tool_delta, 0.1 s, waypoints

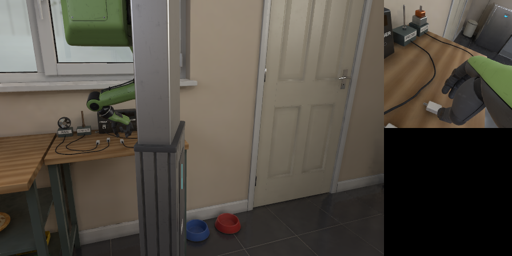R -337 386 1183, -9 96 27, 93 -2 37, 25, tips 15 27 124, 23 67 125, 6 67 125, -10 40 66. Base. Camera 1195, 0 28 96, 100 -1 0

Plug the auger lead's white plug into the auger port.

R502499528499496499501t500501500i500501501m500501500r500500499 B500500500
